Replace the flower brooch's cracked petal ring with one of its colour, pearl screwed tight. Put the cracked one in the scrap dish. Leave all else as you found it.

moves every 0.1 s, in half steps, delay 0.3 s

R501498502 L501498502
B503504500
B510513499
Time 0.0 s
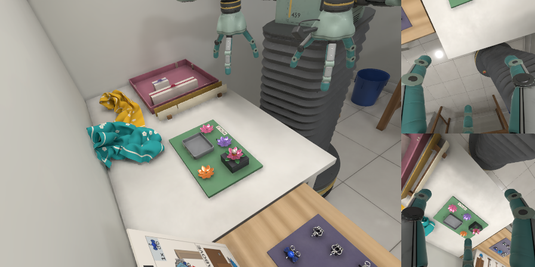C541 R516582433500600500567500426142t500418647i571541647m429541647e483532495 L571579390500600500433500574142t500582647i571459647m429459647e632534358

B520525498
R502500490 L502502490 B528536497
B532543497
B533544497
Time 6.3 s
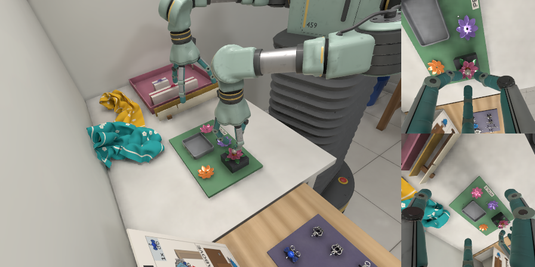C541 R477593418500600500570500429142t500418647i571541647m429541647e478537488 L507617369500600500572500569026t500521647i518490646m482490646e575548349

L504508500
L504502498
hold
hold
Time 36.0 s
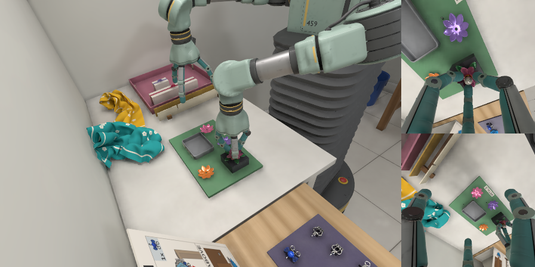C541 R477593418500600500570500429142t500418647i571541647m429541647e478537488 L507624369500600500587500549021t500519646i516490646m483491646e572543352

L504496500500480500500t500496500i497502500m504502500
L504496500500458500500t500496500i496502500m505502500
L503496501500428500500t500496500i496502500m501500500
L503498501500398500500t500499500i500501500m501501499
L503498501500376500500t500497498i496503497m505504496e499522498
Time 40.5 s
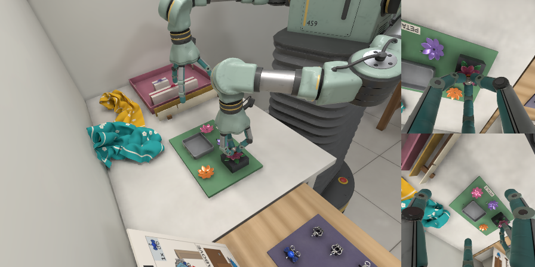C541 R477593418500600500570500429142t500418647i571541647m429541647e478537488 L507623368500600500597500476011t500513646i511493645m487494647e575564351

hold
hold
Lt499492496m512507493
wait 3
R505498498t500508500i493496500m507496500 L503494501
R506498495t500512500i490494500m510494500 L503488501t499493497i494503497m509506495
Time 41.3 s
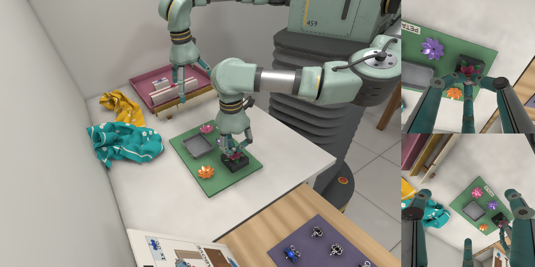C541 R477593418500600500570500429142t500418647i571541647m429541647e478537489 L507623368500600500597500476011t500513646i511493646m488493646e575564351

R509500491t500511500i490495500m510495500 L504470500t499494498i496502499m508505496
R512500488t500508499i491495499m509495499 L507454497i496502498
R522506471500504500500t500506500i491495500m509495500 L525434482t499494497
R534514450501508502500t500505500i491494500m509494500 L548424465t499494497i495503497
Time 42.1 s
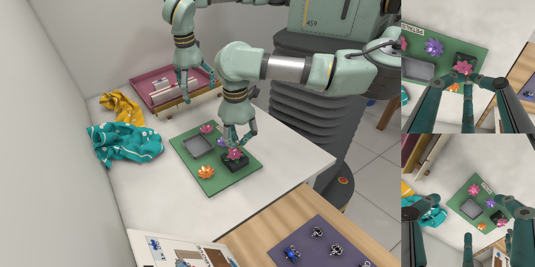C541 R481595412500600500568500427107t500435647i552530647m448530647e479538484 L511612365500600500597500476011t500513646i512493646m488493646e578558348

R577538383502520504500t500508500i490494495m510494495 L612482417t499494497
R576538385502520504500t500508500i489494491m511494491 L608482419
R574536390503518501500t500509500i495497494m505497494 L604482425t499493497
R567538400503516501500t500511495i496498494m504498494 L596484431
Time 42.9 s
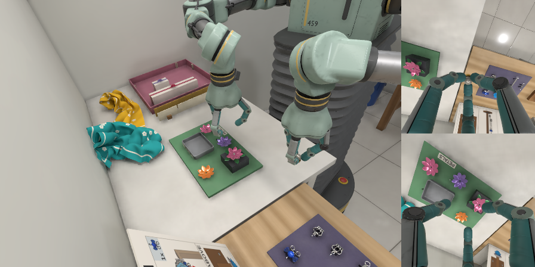C541 R503607375498600505551506414060t500458644i531518638m469518638e493546444 L544606339500600500597500476011t500513646i512493646m488493646e611553327

R504524498498502501500t500502497i499499499m501499499 L522494486
R499512503t500497496i507504503m493504503
R500506504
hold
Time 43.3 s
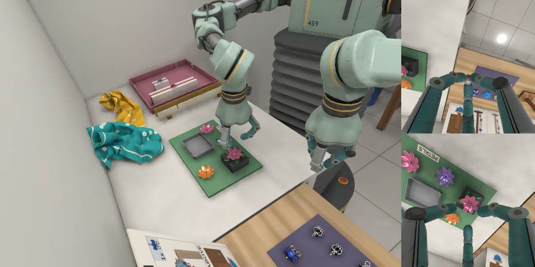C541 R507615369497600506547506412045t500467640i525514634m475514634e499551436 L553604332500600500597500476011t500513646i512493646m488493646e622552324

hold
hold
hold
hold
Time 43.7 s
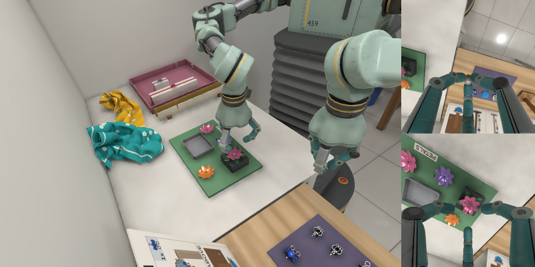C541 R507617369497600505547506412053t500465636i530517636m470517636e499552436 L553604331500600500597500476011t500513646i512493646m488493646e623552323

hold
R498496505 L498496505
L497498508
R499496507
hold
R500498504
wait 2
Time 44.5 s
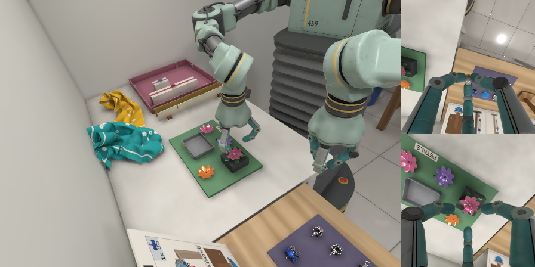C541 R507616369497600505547506412053t500465636i530517636m470517636e499552436 L553604332500600500597500476011t500513646i512493646m488493646e623552323

R499520503
R499540503
R497554503 Li493503497m508506495
R499552503
R500540504
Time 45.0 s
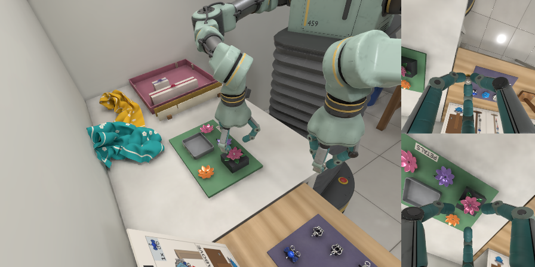C541 R507617369497600505547506412053t500465636i530517636m470517636e499553436 L553604332500600500597500476011t500513646i512493646m488493646e623552323

R502528504500498500500
R500516504
hold
R502502504
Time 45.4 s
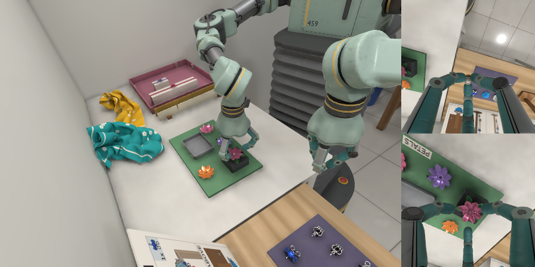C541 R506626369497600505547506412053t500465636i530517636m470517636e500558436 L553605332500600500597500476011t500513646i512493646m488493646e623552323

R501500502
hold
hold
R502498504
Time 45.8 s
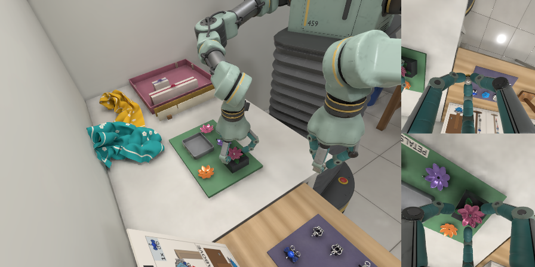C541 R506628370497600506548506412053t500465636i530517636m470517636e500560436 L553604332500600500597500476011t500513646i512493646m488493646e623552323

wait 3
R502500504t500506496i496498496m504498496
hold
R502500504
Rt500501499i497498499m503498499
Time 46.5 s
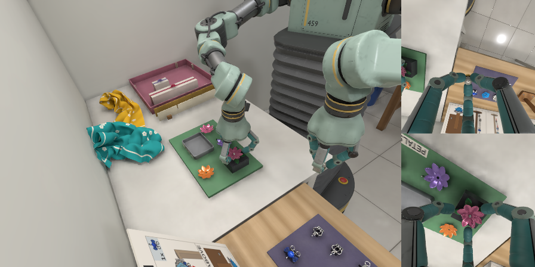C541 R506628369497600506548506412053t500465636i530517636m470517636e500560436 L553604332500600500597500476011t500513646i512493646m488493646e623552323

hold
Rt500501500
hold
Rt500502500
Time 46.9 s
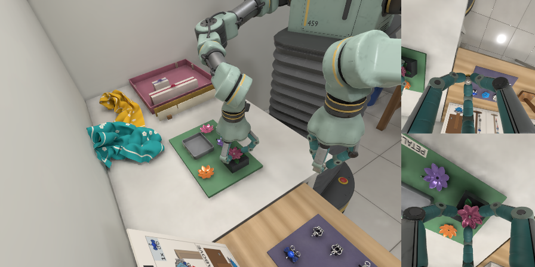C541 R506629369497600506548506412043t500471633i525515632m475515632e500560436 L553604332500600500597500476011t500513646i512493646m488493646e623552323

Rm501500500
R500496504
R500484504
R502464504
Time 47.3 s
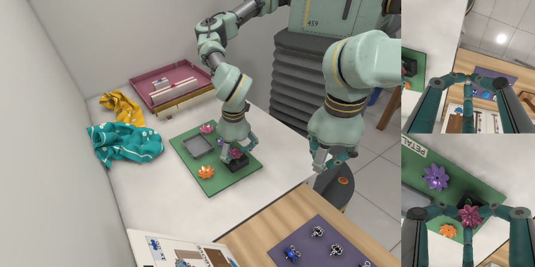C541 R506629369497600506548506412040t500472633i524514632m475514633e500560436 L553604332500600500597500476011t500513646i512493646m488493646e623552323

R490444511
R468430525497500499500
R441438544
R417464563495500498500
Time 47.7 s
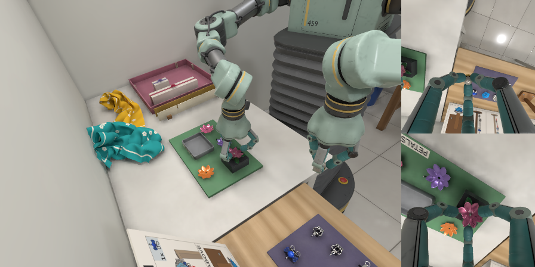C541 R507626370497600505548506412040t500472633i524514632m476514633e500559436 L553605332500600500597500476011t500513646i512493646m488493646e623552323

R404490574494500496500
R401506573
R411510566497500497500
R425508558497500497500
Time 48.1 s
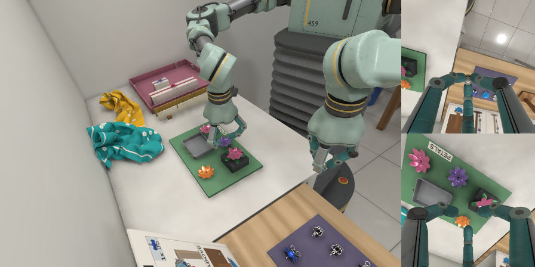C541 R497618376498600504548504412040t500472633i524514632m476514633e494553443 L553604332500600500597500476011t500513646i512493646m488493646e623552323

R442506546
R456504535
R473502523
R482500514
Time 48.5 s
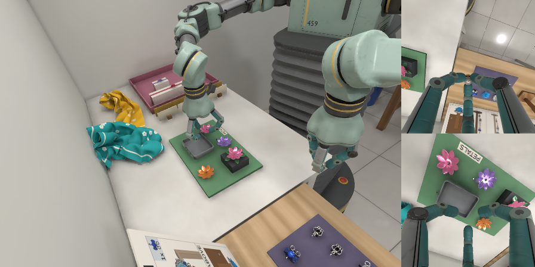C541 R482619387500600501548501412040t500472633i524514632m476514633e487554456 L553604332500600500597500476011t500513646i512493646m488493646e623552323

hold
hold
hold
hold
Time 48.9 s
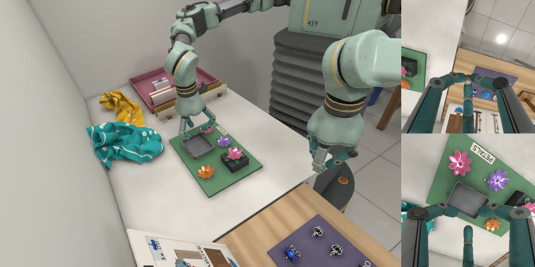C541 R477620390500600501548501412040t500472633i524514632m476514633e485554460 L553604332500600500597500476011t500513646i512493646m488493646e623552323

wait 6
R528496483t500494503i506504504m494504504
R554492465501500502500t500493503 Lt499493496m507506496
R583490445503500503500
R596486435
R600486434505502502500m499500500
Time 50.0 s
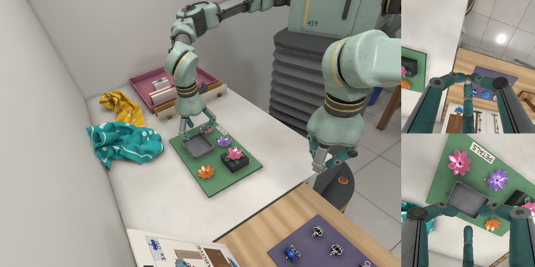C541 R479620389500600501548501412045t500470634i527515634m474516635e485554460 L553604332500600500597500476011t500513646i512493646m488493646e623552323

R595488438503502503500
R582490448503500503500
R568490456t500499501
R552492468503500501500
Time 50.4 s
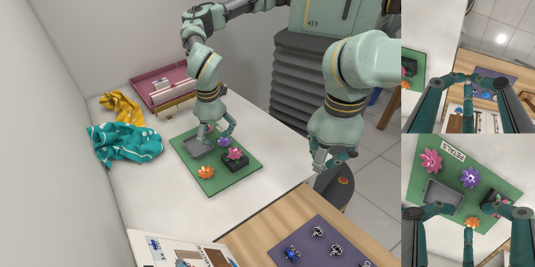C541 R494618378499600503547503412053t500466636i530517636m470518636e490553449 L553605332500600500597500476011t500513646i512493646m488493646e623552323

R536492477
R523494488
hold
R506498499
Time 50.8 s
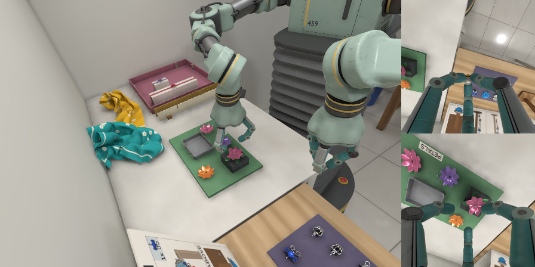C541 R504617371497600505547506412054t500465636i530517636m470517636e497553439 L553604332500600500597500476011t500513646i512493646m488493646e623552323

hold
hold
hold
hold
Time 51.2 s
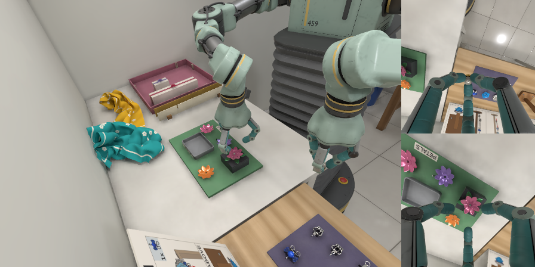C541 R507617369497600505547506412054t500465637i530517636m470517636e499552436 L553604332500600500597500476011t500513646i512493646m488493646e623552323

R500518504
R500538504
R501552506
R502550504
R502538504
R502526504498502501500
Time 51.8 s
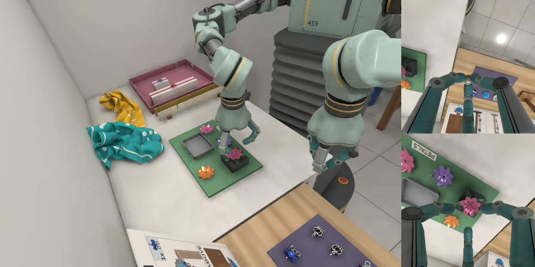C541 R507620369497600505547506412054t500465637i530517636m470517636e499554436 L553604332500600500597500476011t500513646i512493646m488493646e623552323

R502516504
hold
hold
R499500503
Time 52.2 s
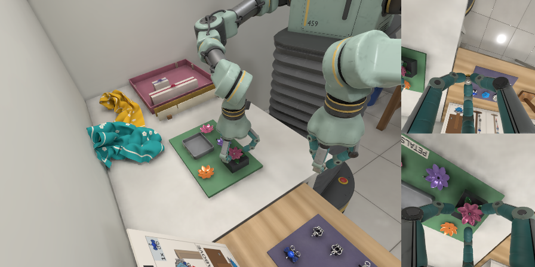C541 R507627369497600505547506412054t500465637i530517636m470517636e500559436 L553605332500600500597500476011t500513646i512493646m488493646e623552323

hold
hold
R502498504
hold
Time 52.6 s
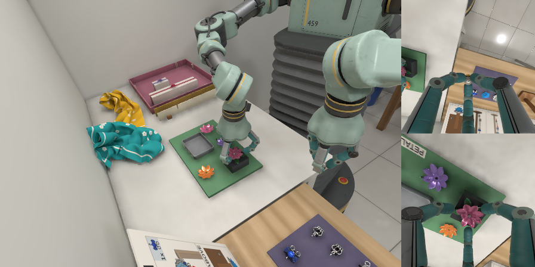C541 R507628369497600505546506412054t500465637i530517636m470517636e500560436 L553604332500600500597500476011t500513646i512493646m488493646e623552323

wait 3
R500496504
hold
hold
R500498504 Lt499493497i494505497m508505496
hold
hold
R500500504t500506496i496498496m504498496 Lt499494497i494503497m507505496
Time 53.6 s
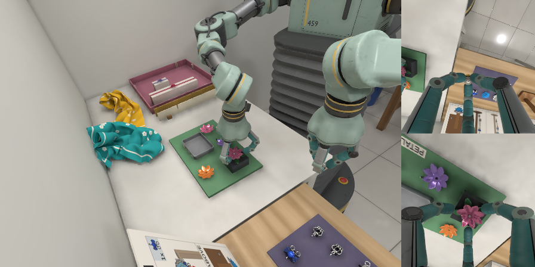C541 R507629369497600505546506412054t500465637i530517636m470517636e500560436 L553604332500600500597500476011t500513646i512493646m488493646e623552323

R500502504 Lt499494497
Ri496498497 Lt499494497
Rt500501499i497498499m503498499 Lt499494497
Ri497498500m503498500
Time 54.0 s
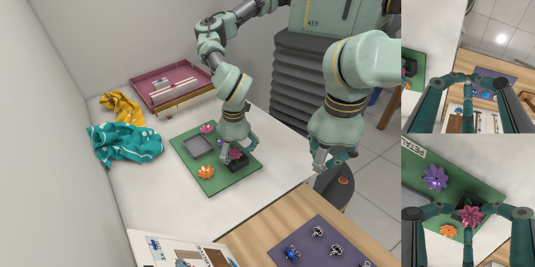C541 R507629369497600505546506412052t500466636i529517636m471517636e500560437 L553604332500600500597500476011t500513646i512493646m488493646e623552323

Rt500501500
Rt500502500
Ri500500499
Rt500503499i498499499m503499499
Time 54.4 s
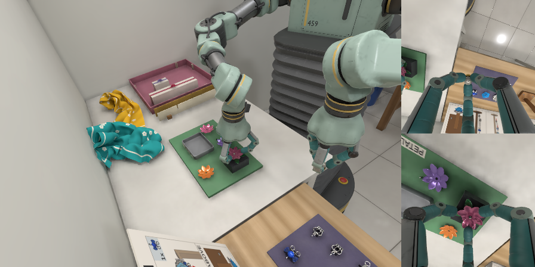C541 R506629370497600505546506412043t500470633i525515633m475515633e500560437 L553604332500600500597500476011t500513646i512493646m488493646e623552323

Rt500504499i496498498m504498498
hold
R501496502m504497498
R501484502
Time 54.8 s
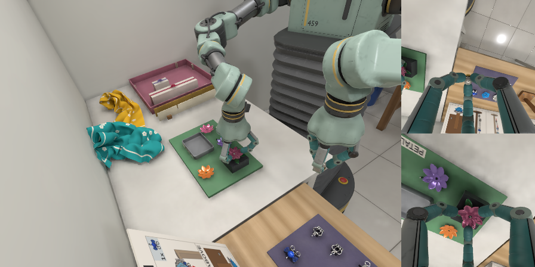C541 R506629370497600505546506412041t500472633i525514632m476514633e500560437 L553604332500600500597500476011t500513646i512493646m488493646e623552323

R501464502t500502499
R490444511
R468428527497500499500
R442436546
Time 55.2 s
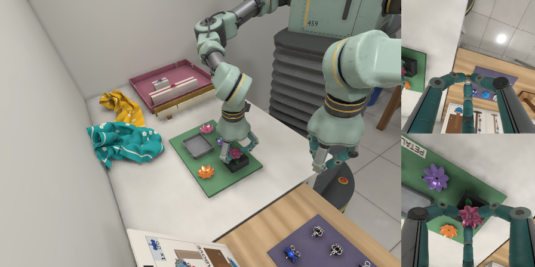C541 R506628369497600505546506412040t500473633i524514632m476514633e500560437 L553605332500600500597500476011t500513646i512493646m488493646e623552323

R417462563497500497500
R403490572494500496500
R398504572
R409508567495500498500
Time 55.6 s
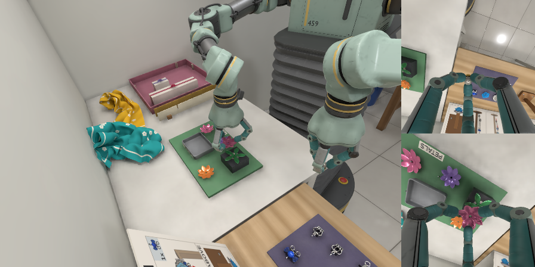C541 R501618374497600504546505411040t500472633i524514632m475514633e496554441 L553604332500600500597500476011t500513646i512493646m488493646e623552323

R422508557
R440506547497500499500
R456504535
R473502523
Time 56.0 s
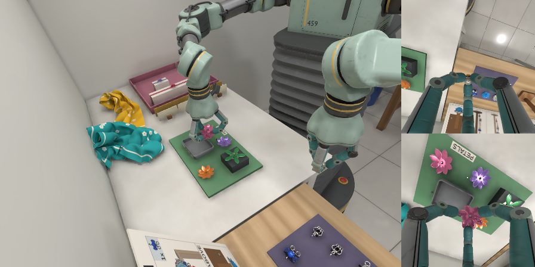C541 R485619385499600501546501411040t500472633i524514632m475514633e488553454 L553604332500600500597500476011t500513646i512493646m488493646e623552323

R484500514
hold
hold
hold
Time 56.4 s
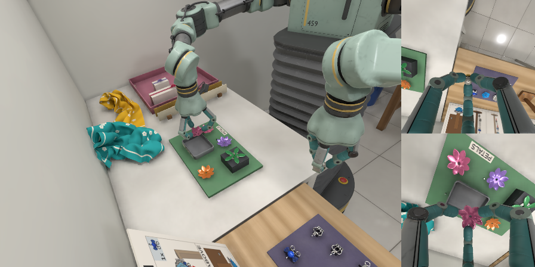C541 R477620390500600500546500411040t500472633i524514632m475514633e485554460 L553604332500600500597500476011t500513646i512493646m488493646e623552323

hold
R499496503
hold
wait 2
Rm505498498
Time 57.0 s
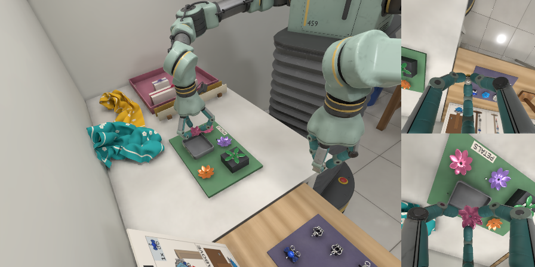C541 R477620390499600500546500411040t500472633i524514632m475514633e485554461 L553604332500600500597500476011t500513646i512493646m488493646e623552323

hold
R503498503
hold
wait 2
R499524503499500498500
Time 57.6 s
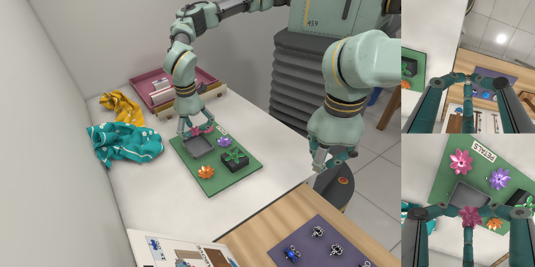C541 R477620390499600500546500411040t500472633i524514633m476514633e485554461 L553604332500600500597500476011t500513646i512493646m488493646e623552323

R497548503
R497566503
R497564503
R499552503
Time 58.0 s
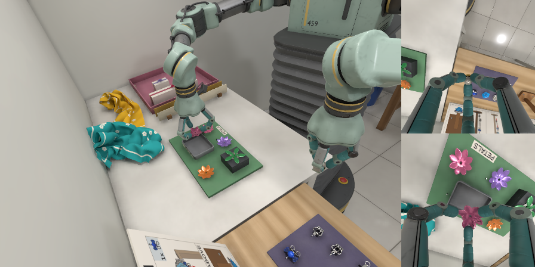C541 R477622390500600500546500411040t500472633i524514633m476514633e485554461 L553604332500600500597500476011t500513646i512493646m488493646e623552323

R501538502
R503520501
hold
hold
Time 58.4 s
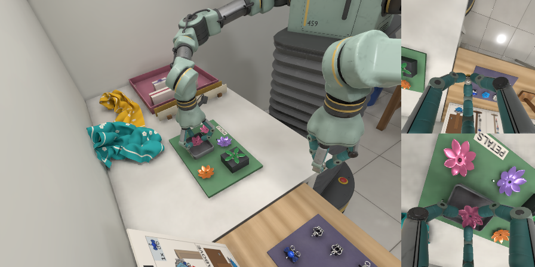C541 R476632391501600500546500411040t500472633i524514633m476514633e486561460 L553605332500600500597500476011t500513646i512493646m488493646e623552323

hold
R501498502500496500500i496499498m503499498
R501498502500494500500t500501500i499500500m501500500
R501496502t500499500i501500500m499500500
R502490504t500497500i502501500m498501500
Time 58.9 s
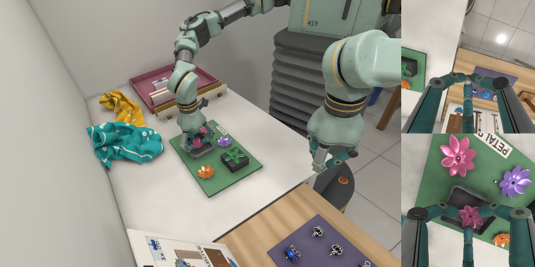C541 R476634390500600500546500411040t500472633i524514633m476514633e486563460 L553604332500600500597500476011t500513646i512493646m488493646e623552323

R502472504500502500500t500496500i504502500m497502500 Li494503497m506506497
R500450504t500494503i505503503m495503503
R502436505500492500500t500496502
R505432511501478502500
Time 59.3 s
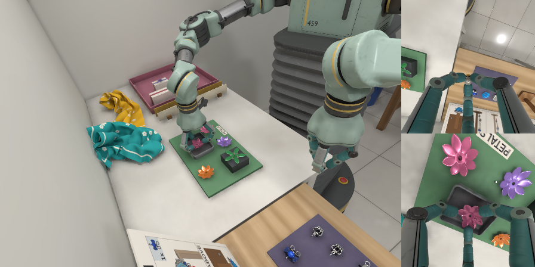C541 R476634390500600500549500413043t500471633i525515633m474515633e486563460 L553604332500600500597500476011t500513646i512493646m488493646e623552323

R511440524501466502500
R514452536503458501500e487474525
R519470546503454501500
R521482552503452503500
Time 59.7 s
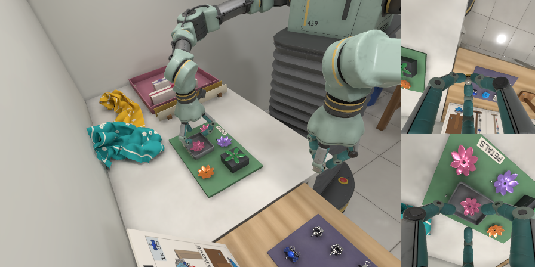C541 R476625391500600500554500416053t500466635i530517635m470518636e485557461 L553604332500600500597500476012t500513646i512493646m487493647e623552323

R523492556503454503500
R523496557503454503500
R525498557501454502500 Lt499495498m508505496
R525500557501452502500
